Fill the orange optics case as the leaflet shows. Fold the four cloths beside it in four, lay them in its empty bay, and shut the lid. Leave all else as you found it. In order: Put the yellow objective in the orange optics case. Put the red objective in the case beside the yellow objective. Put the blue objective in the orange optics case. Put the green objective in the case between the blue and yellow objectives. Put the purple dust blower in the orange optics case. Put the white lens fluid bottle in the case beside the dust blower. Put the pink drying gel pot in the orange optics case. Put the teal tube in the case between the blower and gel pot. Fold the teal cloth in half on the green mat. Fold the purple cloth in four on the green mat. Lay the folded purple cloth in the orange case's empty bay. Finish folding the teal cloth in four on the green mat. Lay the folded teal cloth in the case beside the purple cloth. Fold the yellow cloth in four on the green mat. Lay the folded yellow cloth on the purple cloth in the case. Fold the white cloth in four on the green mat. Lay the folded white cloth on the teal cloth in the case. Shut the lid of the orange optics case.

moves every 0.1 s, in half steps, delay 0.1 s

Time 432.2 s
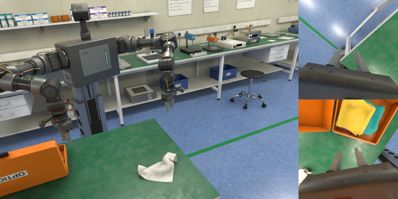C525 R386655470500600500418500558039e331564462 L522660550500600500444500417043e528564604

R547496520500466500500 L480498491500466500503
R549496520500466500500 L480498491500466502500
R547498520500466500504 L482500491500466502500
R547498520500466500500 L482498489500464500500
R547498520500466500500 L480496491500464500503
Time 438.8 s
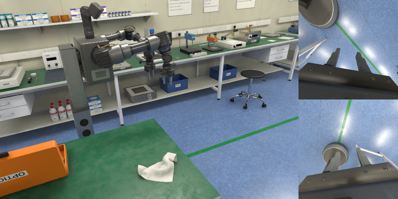C525 R526656649500600500582500443050e517560594 L493657689500600500553500585049e453563727

B510500500
B518500499
B525500499
R506504504 B532500499
B539500499
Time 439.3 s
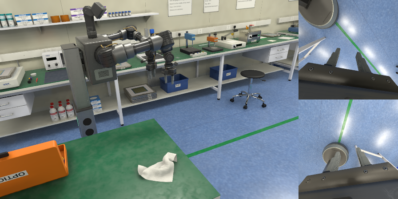C525 R532656652500600500582500443050e523560597 L498656692500600500552500585049e458563731

B545500499
B550500499
B555500500
B560500500
B563500501
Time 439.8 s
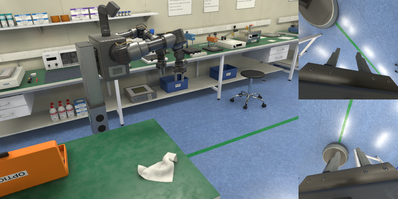C525 R555656663500600500582500443050e546560608 L521656703500600500553500585049e481563742

B566500501
B568500501
B569500500
B568500500
L500500500 B567500500
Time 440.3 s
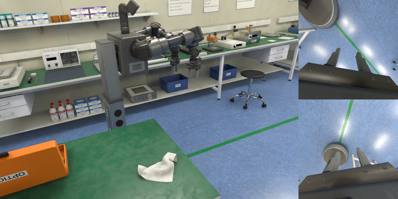C525 R587656679500600500582500443050e578560624 L553656719500600500552500585049e513563757

B567500501
B564500501
B560500501
B555500500
B551500500
